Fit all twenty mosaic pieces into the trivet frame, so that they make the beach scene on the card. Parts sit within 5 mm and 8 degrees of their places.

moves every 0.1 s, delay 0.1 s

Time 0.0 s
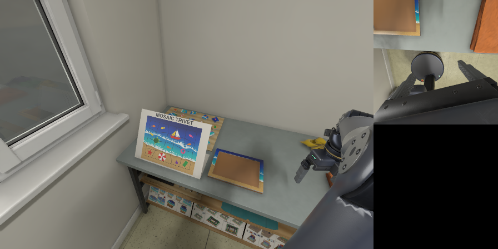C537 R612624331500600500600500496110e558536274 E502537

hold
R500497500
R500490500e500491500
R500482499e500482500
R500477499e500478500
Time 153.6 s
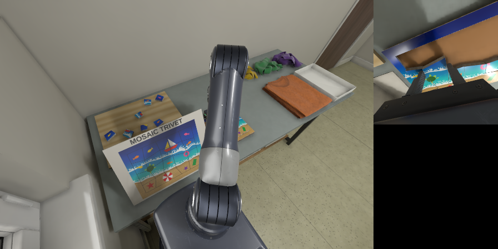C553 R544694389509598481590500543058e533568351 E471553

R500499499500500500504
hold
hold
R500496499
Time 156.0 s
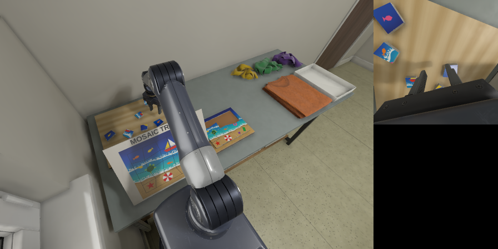C553 R455686413498600496587500451049e487582351 E471553

R451503502502514499500
R464505503502510500500
R481508503501506500500
R493506502
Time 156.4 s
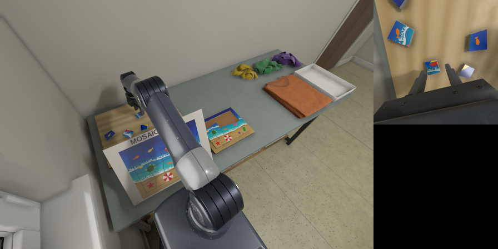C553 R433688414500600499575500434049e475595349 E471553

hold
hold
hold
hold
hold
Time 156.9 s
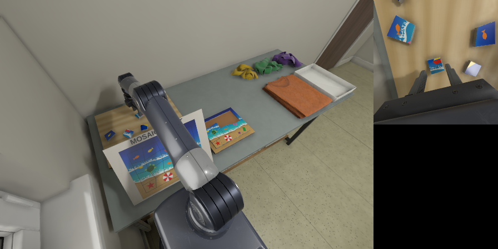C553 R431690415500600500574500432049e474598350 E471553

R502499500
hold
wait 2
R501506499
R502513499
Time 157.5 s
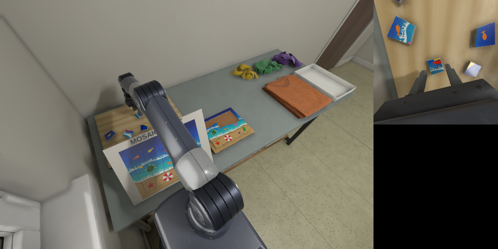C553 R431690415500600500574500432049e474598350 E471553

R502514500
R501509500
R501505499
hold
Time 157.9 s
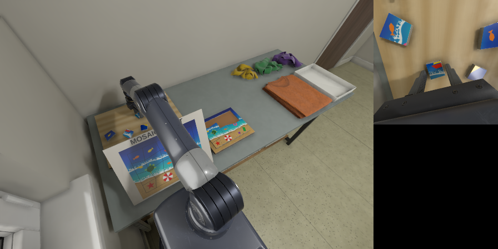C553 R432695415500600500574500432049e474601350 E471553

hold
R501499500500501500484
hold
hold
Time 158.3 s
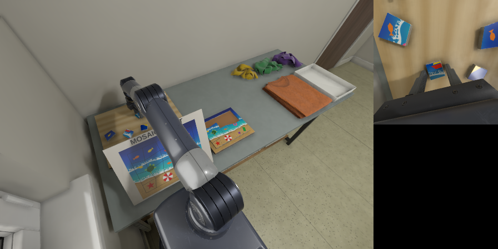C553 R432696415500600500573500432043e474602351 E471553

hold
R501497499
R501491499501500500494
R500486500
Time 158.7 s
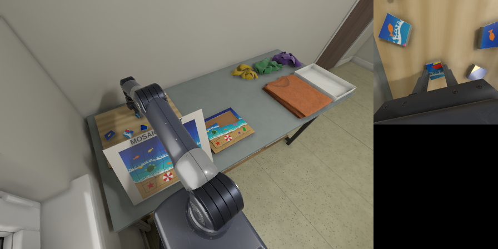C553 R432695415500600500573500432038e474602350 E471553

R500489500
hold
R501498499
R501499499
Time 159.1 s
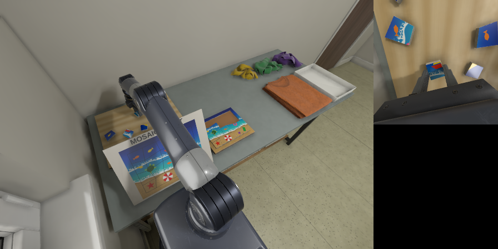C553 R431692415500600500573500432037e474599350 E471553

R501498499
R505495500500499500500
R511492500500497500500
R525492501499493501500
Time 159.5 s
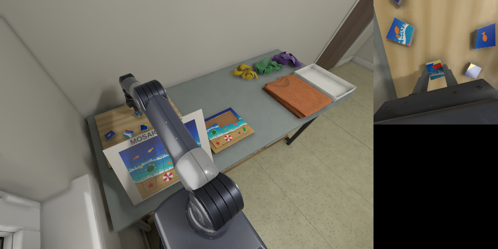C553 R433690415500600500574500433037e475598350 E471553

R540492502499489500500
R555494503500486500500
R565495504500483500500
R569495505500482500500
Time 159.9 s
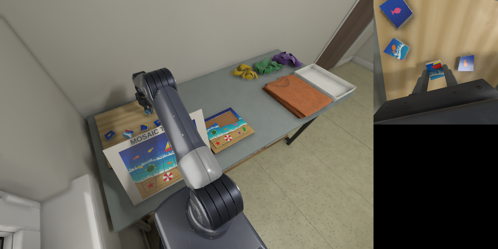C553 R452688416499600500585501447037e483587351 E471553

R569496504500481499500
R570496503500481499500
R570497502500481499500
R570497500500481500500
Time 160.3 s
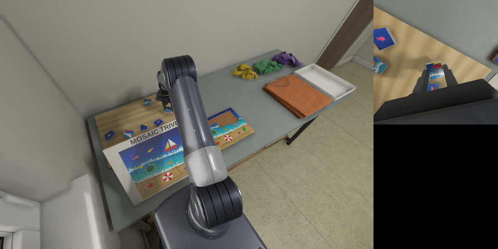C553 R482686418499600500596501473037e499577353 E471553

R568498496500482500500
R568499493500482499500
R570499489500481499500
R567500484500481499500
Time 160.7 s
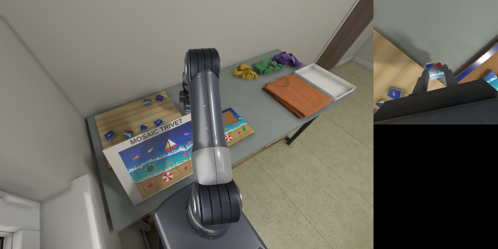C553 R512686415499600500600501501037e515572353 E471553

R566500480500481499500
R564501475500482499500
R559501471500482500500
R551502470500484500500
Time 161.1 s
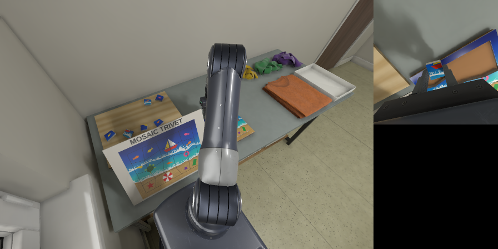C553 R537687408500600500597501525037e531567350 E471553

R540503474500487499500
R524506482500492499500
R511507490500496499500
hold
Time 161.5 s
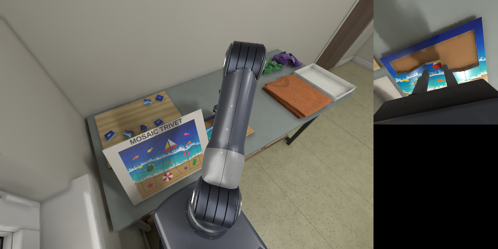C553 R554689397499600500590501544037e541564346 E471553

R500501499
hold
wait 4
R499500499
hold
